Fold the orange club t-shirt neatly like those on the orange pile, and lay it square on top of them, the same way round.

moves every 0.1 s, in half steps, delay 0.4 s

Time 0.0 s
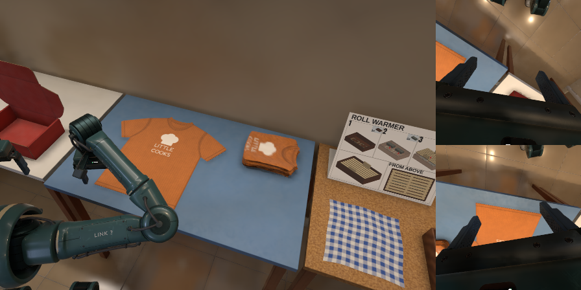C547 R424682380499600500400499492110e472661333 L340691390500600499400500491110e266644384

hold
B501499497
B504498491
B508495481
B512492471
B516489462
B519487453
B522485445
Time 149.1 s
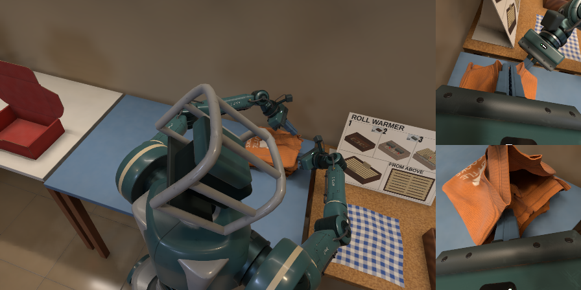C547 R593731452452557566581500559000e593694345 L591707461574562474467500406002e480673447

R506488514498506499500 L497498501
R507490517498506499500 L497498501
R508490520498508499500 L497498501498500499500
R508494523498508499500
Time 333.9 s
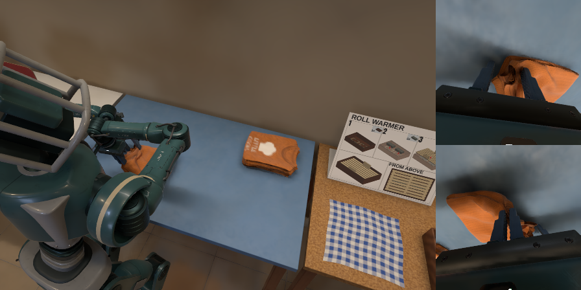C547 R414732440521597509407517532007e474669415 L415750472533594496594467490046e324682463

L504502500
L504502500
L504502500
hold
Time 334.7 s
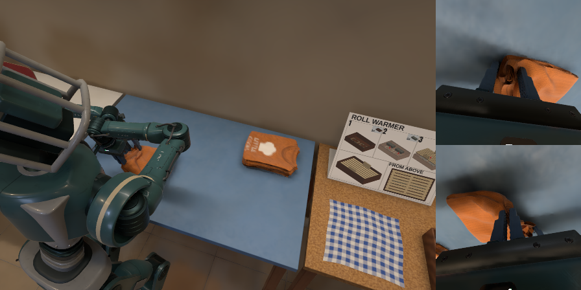C547 R414732440521597509407517532007e474669415 L417751472532595497594468492037e326682463

L503504499500500504497
L504504500502500510492
L504506500502500510500
L503504499501500507497
L503504499501502503500
L504504500498504499496
L504502500498506495500
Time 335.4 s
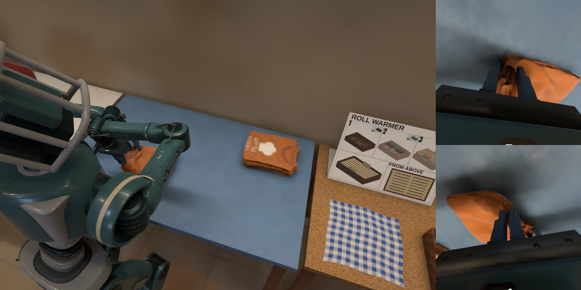C547 R414732440521597509407517532007e474669414 L417751471529596498595471492029e329682464

L503502499
L502502501500502496500
hold
hold
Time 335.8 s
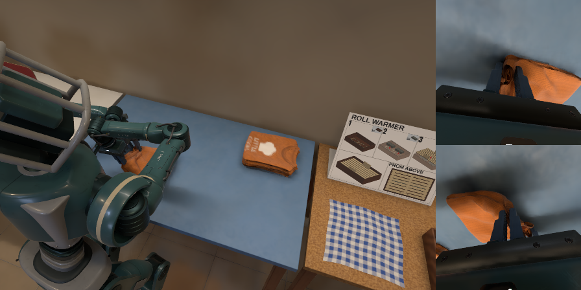C547 R414732440521597509407517532007e474669415 L418752472526596497596473490023e331682465

hold
hold
hold
L503502499499502497497
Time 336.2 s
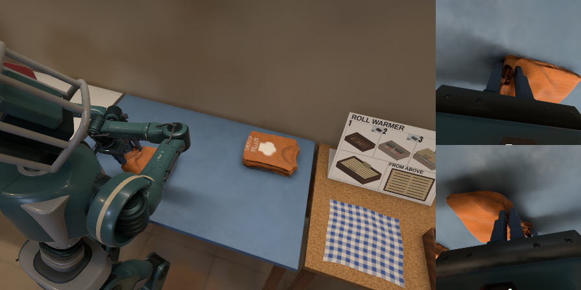C547 R414732440521597509407517532007e474669415 L418752472529596496595470489023e330682464

L504502500500504496492
L504504500500506496500
L504504500499506497496
L504502500499504497500
L505502498500504500495
hold
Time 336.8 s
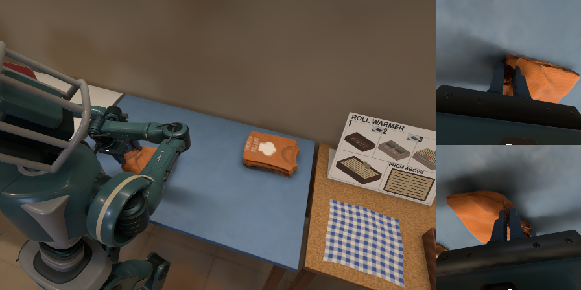C547 R414732440521597509407517532007e474669415 L419752472531595496594469487016e329683464

L503504499
hold
L501504498500500500495
hold
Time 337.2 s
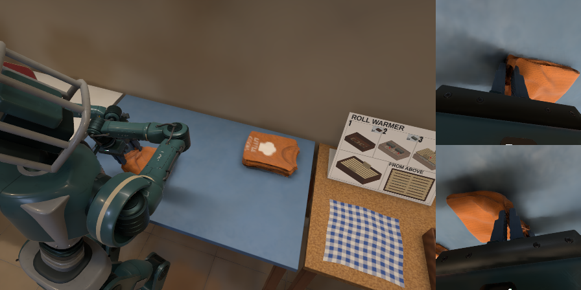C547 R414732440521597509407517532007e474669415 L420751471532595495593467484011e329683464

hold
hold
hold
hold
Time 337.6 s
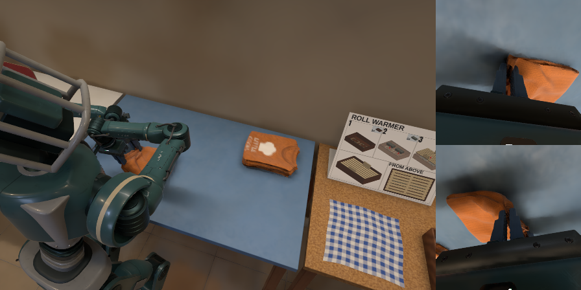C547 R414732440521597509407517532007e474669415 L420751471532594495593467484009e330683464

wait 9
R501498498 L500498500499502502500
L502490501498502504500
R501498498 L504482502497502505500
R499498497 L504476500497502505500
R500496496 L505470503502502505500
R500496496 L507468504503504506500
R502496496 L508468502504504505500
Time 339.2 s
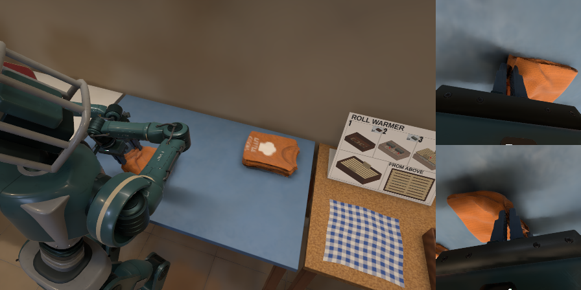C547 R414732439521597509407517532007e475669414 L420750472531595494593468483008e330682465

R501496498 L508466502507504504500
R501496498501500503500 L508468502507502504500
R500498496 L510468503507502504500
R500498496 L511470501507504504500
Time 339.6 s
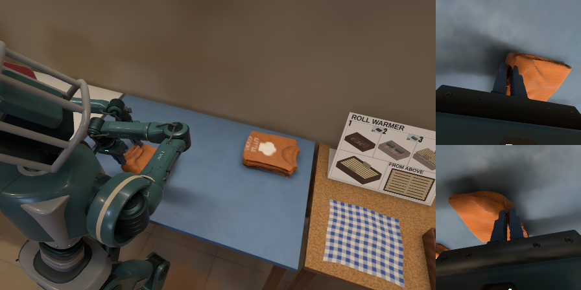C547 R414731438521597509407517532007e475669414 L422743472527596494594472481008e333680466

R499498497 L509472500507504504500
R499498497 L506478501505502503500
R501498498 L506482501504502502500e509482505
L504488500
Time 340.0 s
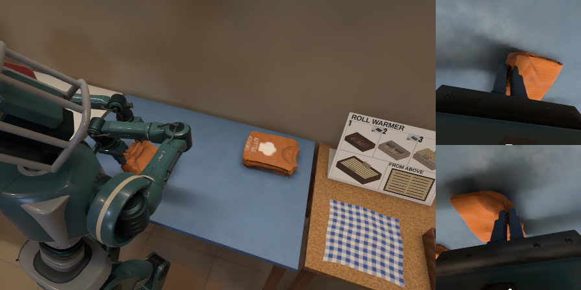C547 R414730438520598510407516532007e476669414 L423737473524597498594476478008e335677467

hold
hold
hold
hold
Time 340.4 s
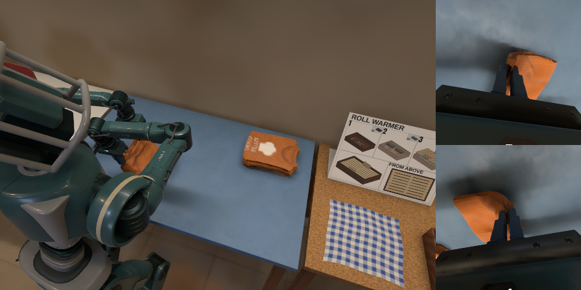C547 R414730437520598510407516532007e476669414 L425732473523597501594478475008e337673468

R505492498502500501500 L504492500502500501500
R511484497 L510484498
R514478496502500501500 L514478496504502502500
R515478497501500503500 L516476495504502502500
R516476495501500503500 L516472495504502502500
R518474496504500502500 L518472496503500504500
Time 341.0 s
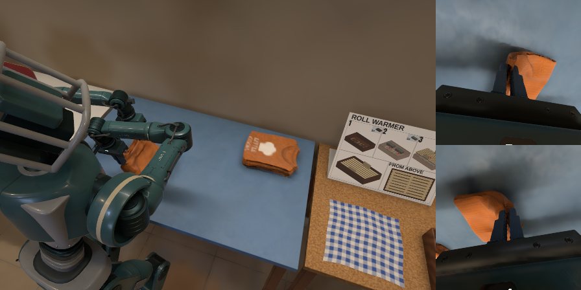C547 R415729437520598510407515532007e477668414 L425731473522597502594479475008e338672469

R518472496504500502500 L518470496504500502500
R520470497 L520468497505502503500
R520470497501500503500 L520466497505502503500
R520468497503500504500 L521464495505502503500
